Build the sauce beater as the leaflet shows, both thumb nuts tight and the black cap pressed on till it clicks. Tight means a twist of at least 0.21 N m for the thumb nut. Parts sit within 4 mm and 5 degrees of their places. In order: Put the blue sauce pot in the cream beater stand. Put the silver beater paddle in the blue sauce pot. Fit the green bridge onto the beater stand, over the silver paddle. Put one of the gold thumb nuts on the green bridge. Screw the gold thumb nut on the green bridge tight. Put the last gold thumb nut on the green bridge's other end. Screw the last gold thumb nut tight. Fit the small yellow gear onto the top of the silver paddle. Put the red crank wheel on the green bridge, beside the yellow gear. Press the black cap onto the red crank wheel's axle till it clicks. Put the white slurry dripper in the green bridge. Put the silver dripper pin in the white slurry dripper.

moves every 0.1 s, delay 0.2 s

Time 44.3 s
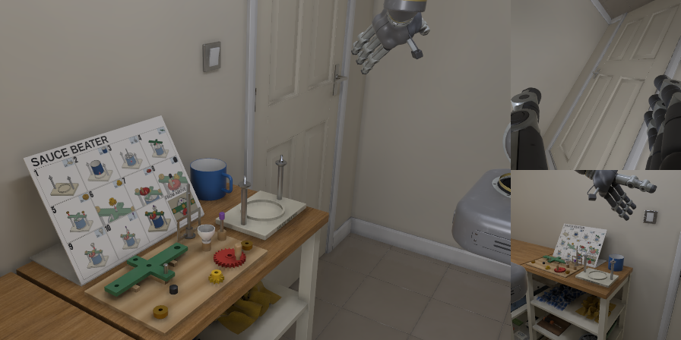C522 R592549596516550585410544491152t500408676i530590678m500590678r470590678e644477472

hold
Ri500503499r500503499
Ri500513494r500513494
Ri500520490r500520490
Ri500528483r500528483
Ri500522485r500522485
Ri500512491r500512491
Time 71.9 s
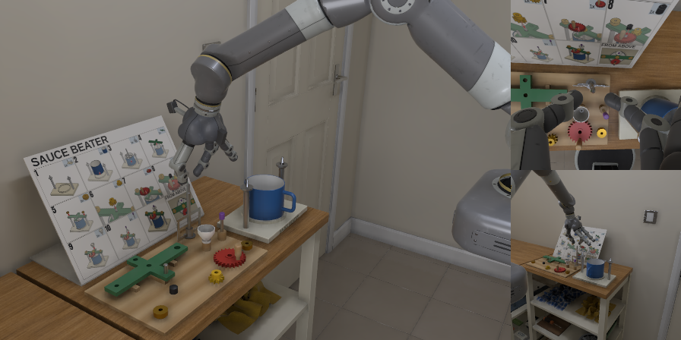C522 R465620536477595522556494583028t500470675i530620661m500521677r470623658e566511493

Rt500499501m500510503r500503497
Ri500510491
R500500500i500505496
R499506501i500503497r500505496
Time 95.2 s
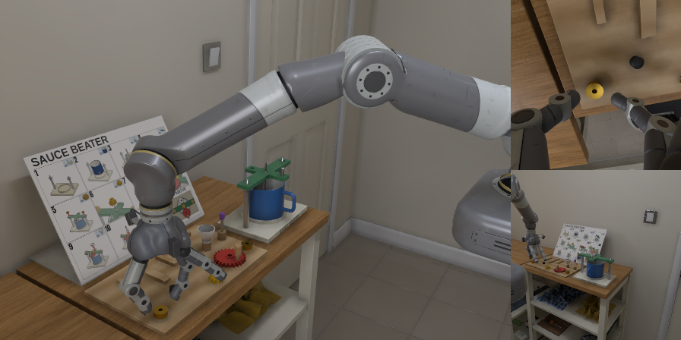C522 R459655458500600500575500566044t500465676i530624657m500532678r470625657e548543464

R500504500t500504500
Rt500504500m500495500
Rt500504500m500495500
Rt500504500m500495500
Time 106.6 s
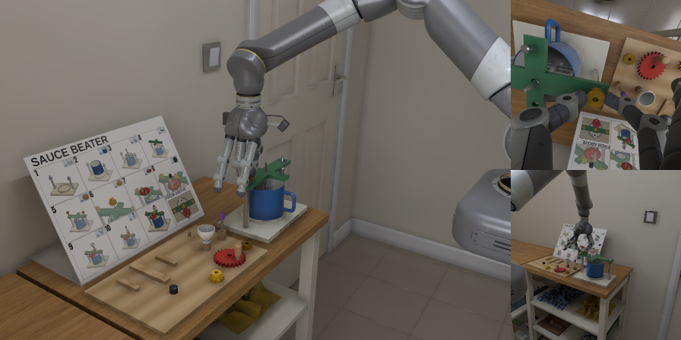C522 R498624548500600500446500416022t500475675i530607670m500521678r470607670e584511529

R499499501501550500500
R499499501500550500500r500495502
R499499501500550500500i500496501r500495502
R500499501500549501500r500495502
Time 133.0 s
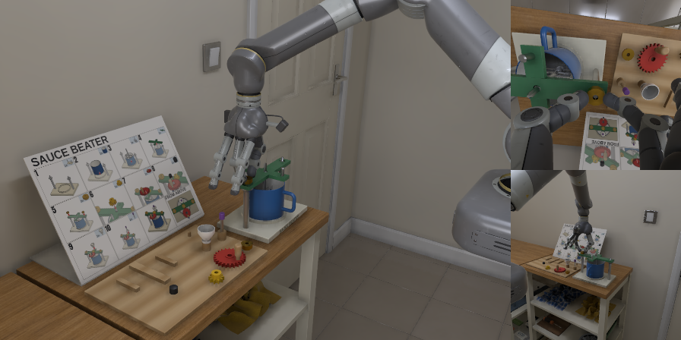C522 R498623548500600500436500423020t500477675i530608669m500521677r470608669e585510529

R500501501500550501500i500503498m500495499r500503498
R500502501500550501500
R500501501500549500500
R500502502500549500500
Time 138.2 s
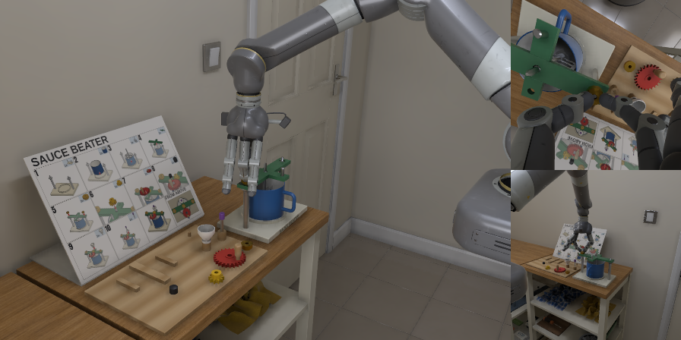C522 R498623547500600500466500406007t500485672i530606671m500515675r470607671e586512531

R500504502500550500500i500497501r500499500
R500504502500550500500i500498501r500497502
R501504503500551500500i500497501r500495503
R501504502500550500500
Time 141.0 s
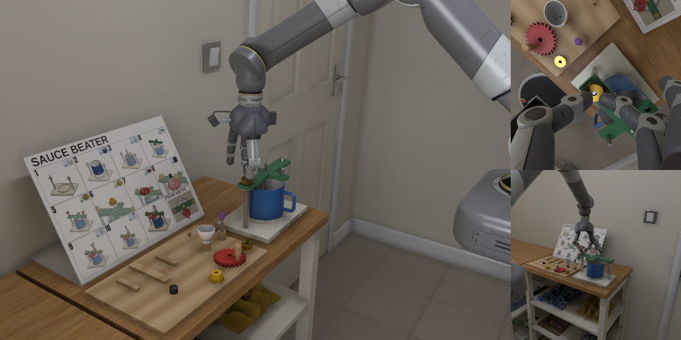C522 R500623549500600500485501599007t500484673i530595676m500514675r470602673e578506514

R495504499m500466480r500499500
R495502499t500512494i500507497m500476488r500505497
R495501499t500497500i500520489m500498498r500513491
Rt500485502i500522486m500514502r500516489
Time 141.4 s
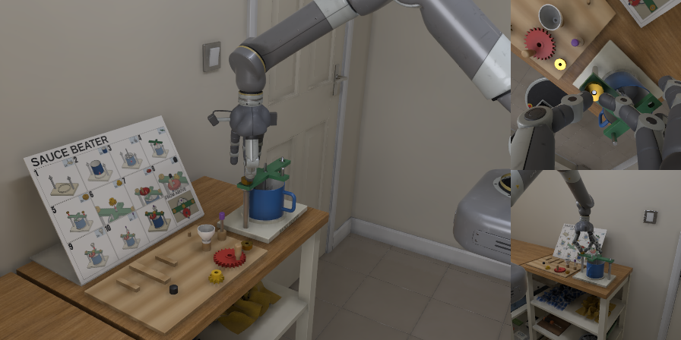C522 R500623549501600499487501599007t500484673i530595676m500514675r470602674e578506514

Rt500483503i500522484m500517503r500514490
Rt500482503m500517503r500512490
Rt500491502m500508501
Rt500497501m500502500
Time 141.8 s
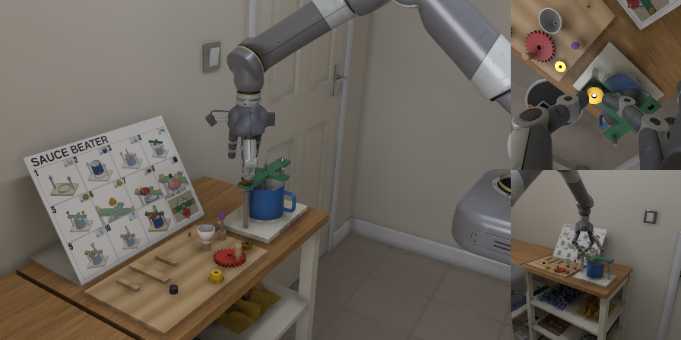C522 R498623548500600500487500599025t500475674i530617663m500523677r470617663e578507514

R500496499500502500500t500501500
R500488497500505500500
R500484494500511500500
R501486489500518500500
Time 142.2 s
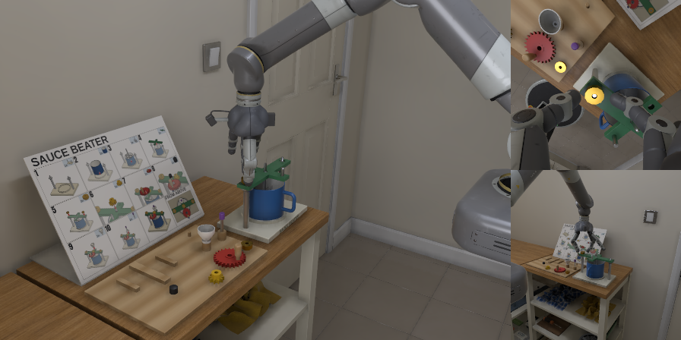C522 R498622548500600500490500599041t500467676i530624657m500531678r470624657e579505513

R500491486500523500500t500498500m500502500
R500496483500528500500
R501499481500530500500
R501501481500531500500
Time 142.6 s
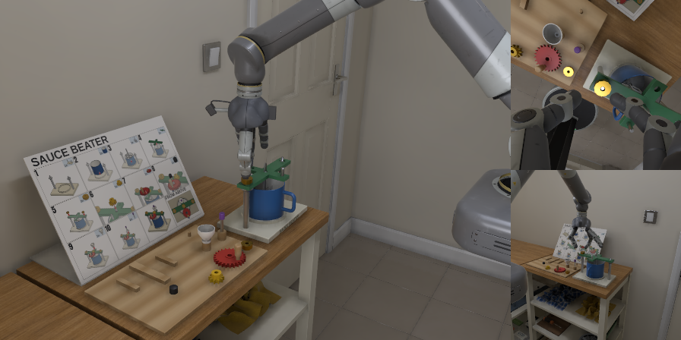C522 R499617544500600500515500599041t500467676i530624657m500531678r470624657e580503509

R501503482500532499500
R500507483500531499500
R500511484500531500500
R501513486500531500500e496501491
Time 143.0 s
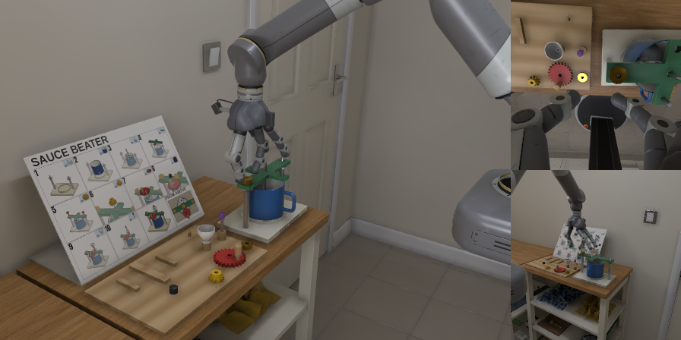C522 R499617535500600500564500577044t500465676i530624657m500533678r470624657e578500499

R501515489500531500500
R500517491500532500500
R500518492500532500500
R501518493500531500500
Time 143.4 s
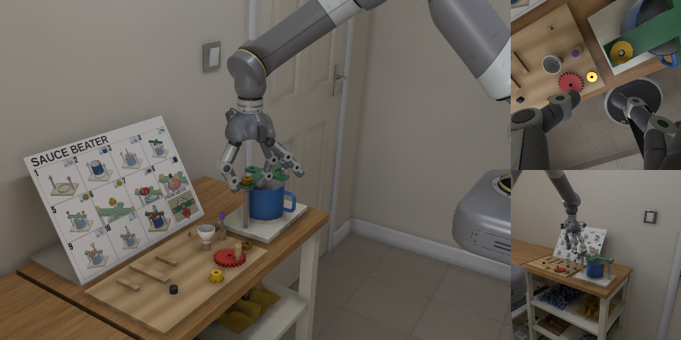C522 R500623529500600500593500537044t500465676i530624657m500533678r470624657e575502495

R501518495500531500500
R500519497500531500500
R500519497501531500500
R500519497501531500500
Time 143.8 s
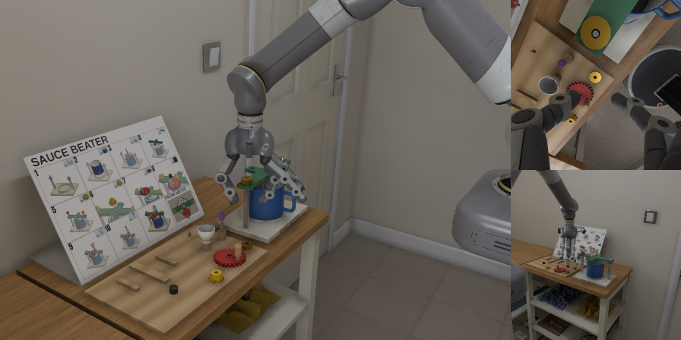C522 R500632526500600500599500489044t500465676i530624657m500533678r470624657e571505490

R501519497500531500500e484513479
R501518499500530500500e481517470
R500517499500527500500e482520469
R500516499500523501500e484521473
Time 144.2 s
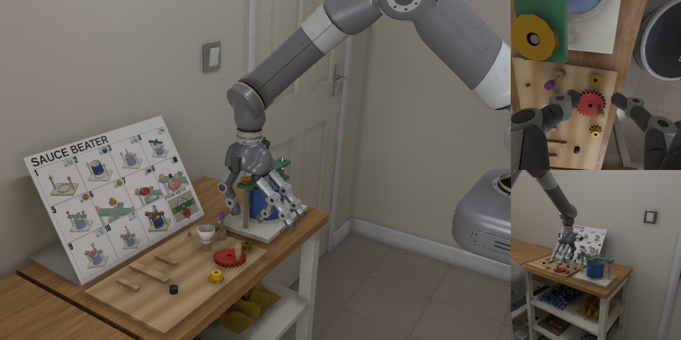C522 R500639525500600500586500448044t500465676i530624657m500533678r470624657e566509485

R500515500500517501500e487518479
R500514500501510500500e490515487
R500511500501505500500e493511492
R500506500500502500500e495508493
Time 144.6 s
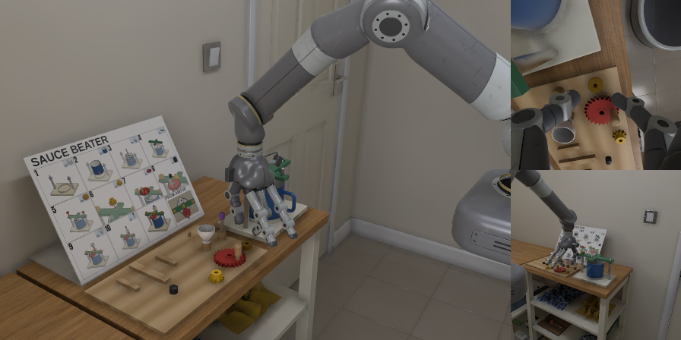C522 R500647525500600500560500420044t500465676i530624657m500533678r470624657e558520471

R500502500500501500500e497505495
Re499502498
hold
hold
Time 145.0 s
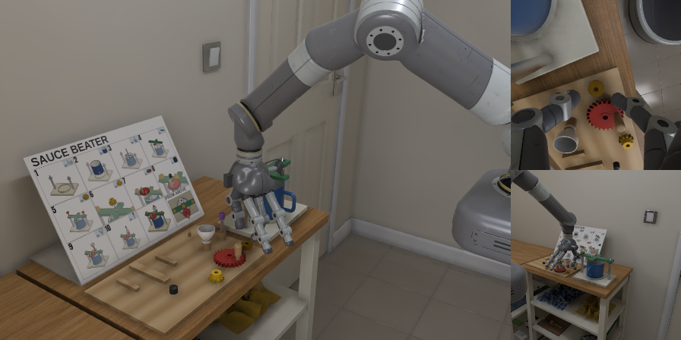C522 R500650525500600500557500418044t500465676i530624657m500533678r470624657e557522469

R501510499e495509496
R501519498500501500500e491517491
R500518499e491517492
R500512500t500504500m500496500e494512494
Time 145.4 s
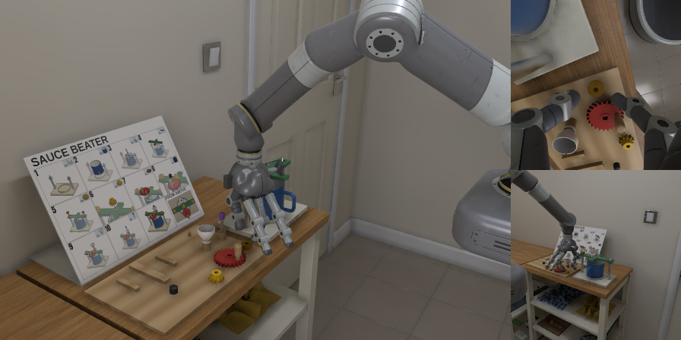C522 R500653524500600500557500418044t500465676i530624657m500533678r470624657e555526467

R501508500t500505500m500495500e496509495
R500505500t500505500e497507495
Rt500505500m500495500e498504497
Rt500505500m500495500
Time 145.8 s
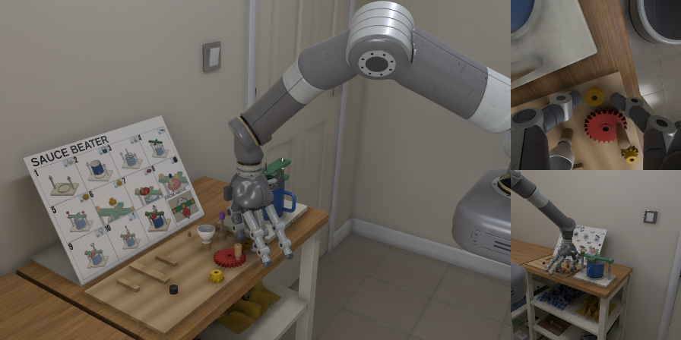C522 R500658524500600500556500417038t500468676i530624657m500529678r470624657e553530465

Rt500505500m500495500
Rt500505500m500495500
Rt500505500m500495500
Rt500502499m500497499
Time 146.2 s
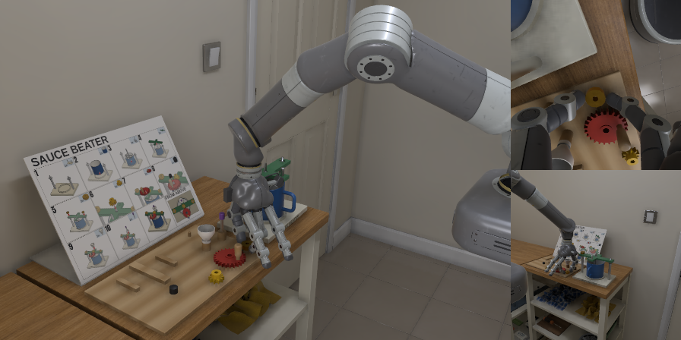C522 R500658524500600500556500417027t500473676i530624657m500524678r470624657e553531464

Rt500505498i500496504m500492497r500498503
R500497500t500508497i500493506m500486495r500494505e500500497
R500493500t500509497i500493506m500486495r500493506e501500494
R500490500t500510497i500492506m500485495r500492506e501500493
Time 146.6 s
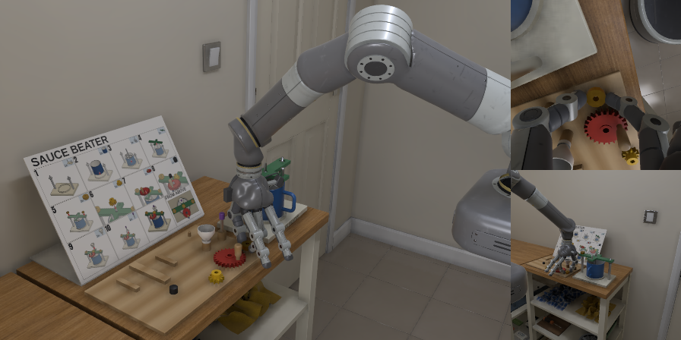C522 R500658524500600500556500417025t500475676i530623658m500523678r470624658e553531464

R501488500i500492506r500492506e502499493
R501486501500499500500i500492506r500492506e503495496
R500485501500498500500i500492505r500492505
R500490500i500492505r500492505
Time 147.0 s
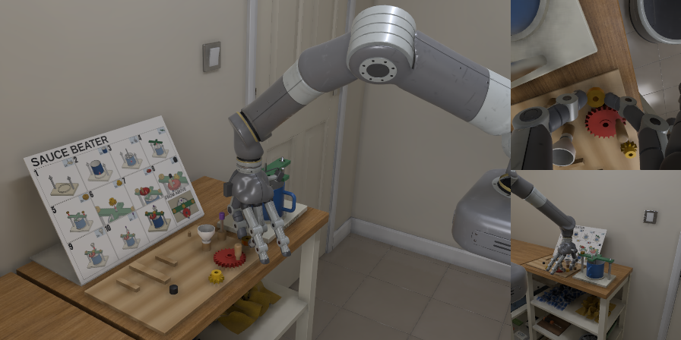C522 R500654524500600500557500418023t500475676i530613666m500522678r470614665e554529461

R500497500500499500500i500492505r500492505
Ri500492505r500492505
Ri500493504r500492504
R501498500i500496502r500493504
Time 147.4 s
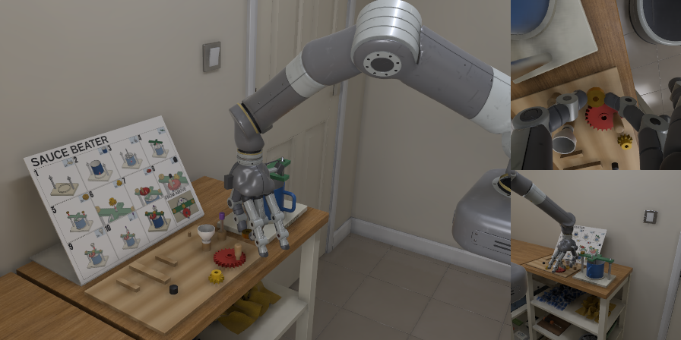C522 R500650524500600500558500419023t500475676i530605671m500522678r470606671e555528461

R501487501500495500500r500494503
R501475503500490500500
R503464507499483500500i500498500
R505458510500477500500
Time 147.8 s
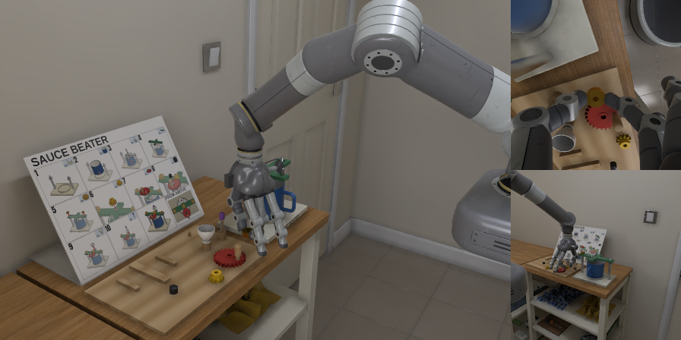C522 R500646525500600500563501422023t500475676i530598675m500522678r470596676e557524462

R506454516500473500500i500497501
R508454522500471499500
R511458529500471499500
R513463535500471500500
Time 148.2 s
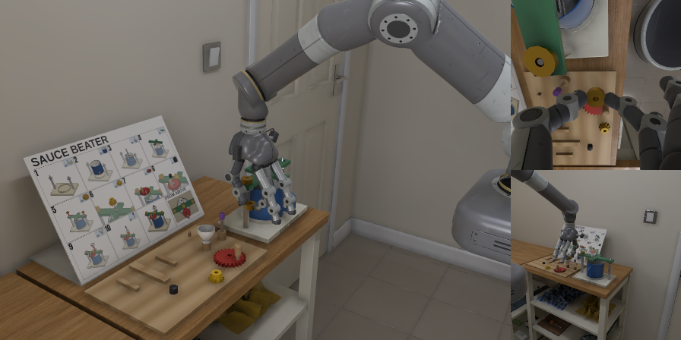C522 R502627530499600500587501450023t500475676i530596676m500522678r470595676e565511469

R516470541499471500500
R517476545500471500500
R518483548500470500500
R519488548500470500500
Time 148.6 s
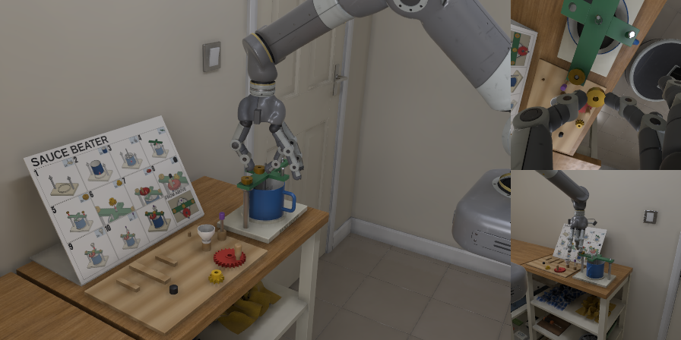C522 R508612547500600500600500494023t500475676i530595676m500522678r470595676e571504483

R519493549500471500500
R519497550500471500500
R519503548500472500500
R518510544500474500500
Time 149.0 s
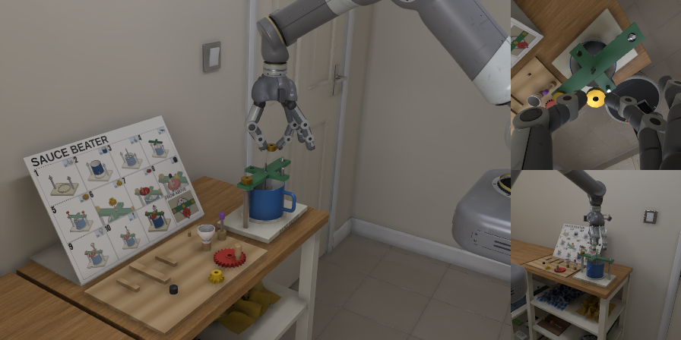C522 R515608566500600500594500534023t500475676i530595676m500522678r470595676e574503495

R513518533500481500500
R508524522501489501500
R503522510501495501500
R501516502
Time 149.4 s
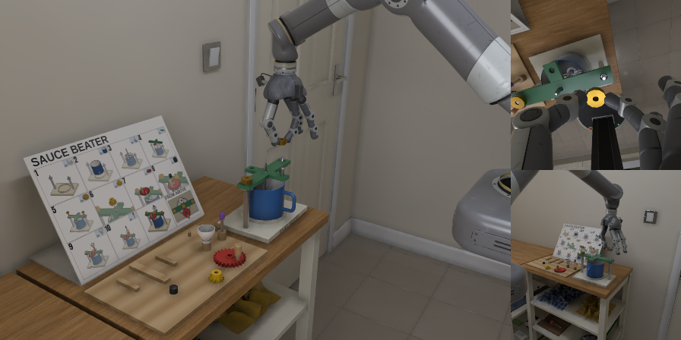C522 R522613587500600499574500568023t500475676i530595676m500522678r470595676e574509512

R500509499
R500504500
hold
hold
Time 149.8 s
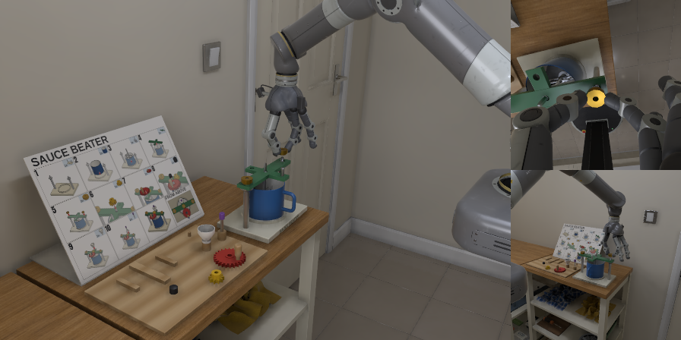C522 R522620588500600500572500570023t500475676i530595676m500522678r470595676e573511513

hold
R500502500
R501504500500499500500
R501505500
R500505500
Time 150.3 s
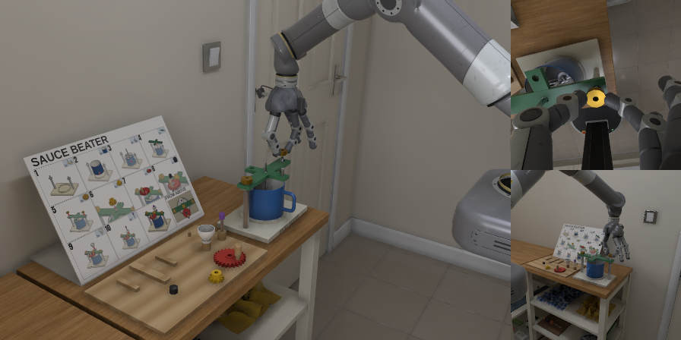C522 R522621589500600500572500570023t500475676i530595676m500522678r470595676e573511513

R500505500
R500505500
R500503500
hold
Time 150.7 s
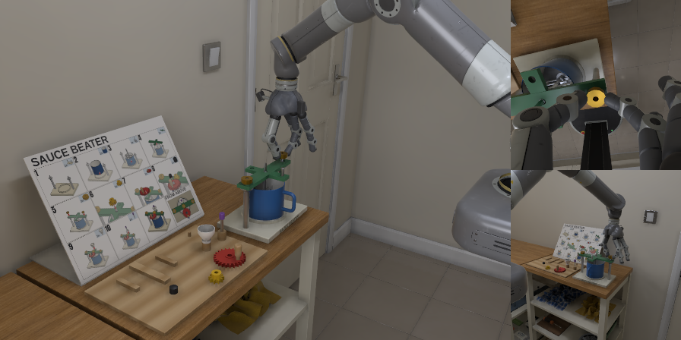C522 R523623589500600500571500570023t500475676i530595676m500522678r470595676e572512514

hold
R500500500500506500500
R500500500500514500500
R500500500500529500500
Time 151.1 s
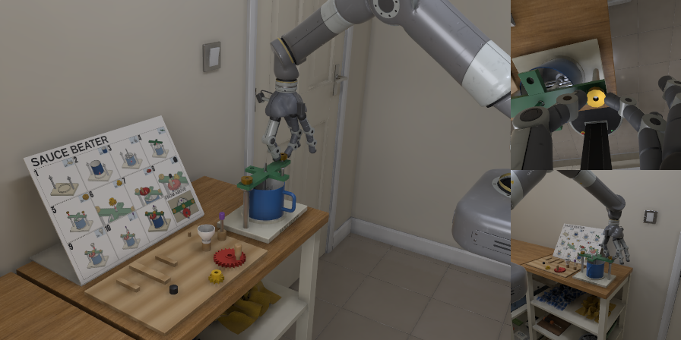C522 R523624589500600500572500569023t500476676i530595676m500522678r470595676e572513514

R500500500500543500500
R500500500500548500500
R500500500500549500500
R500500501500549500500
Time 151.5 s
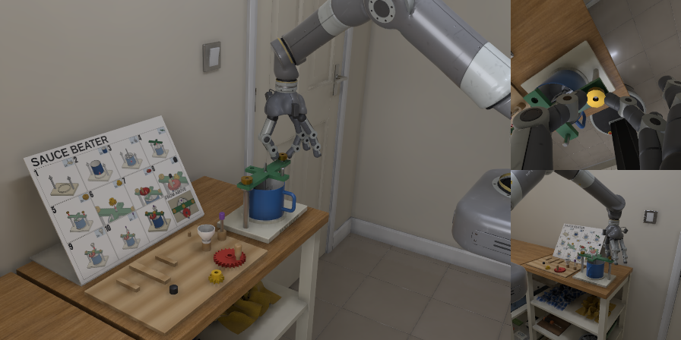C522 R522624589499600500597501525023t500476676i530595676m500522678r470595676e567515510

R500501501500549499500
R500500501500549499500
R500500501500547500500
R501500501500538500500
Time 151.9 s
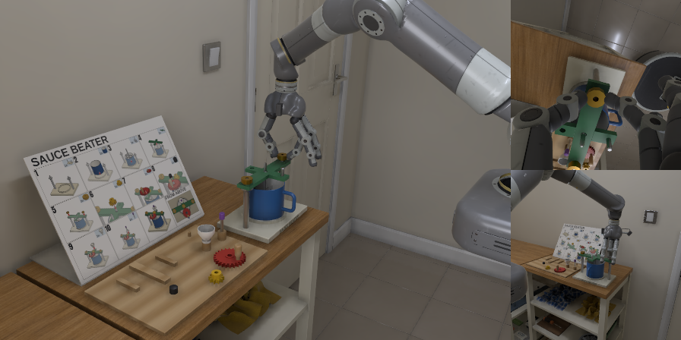C522 R522624589500600500587500451023t500476676i530595676m500522678r470595676e561521505

R501500501500526500500t500507498m500489497
R500500501500514500500t500502499m500496499
R500500500500505500500t500499500m500501500
Rt500497500m500502500
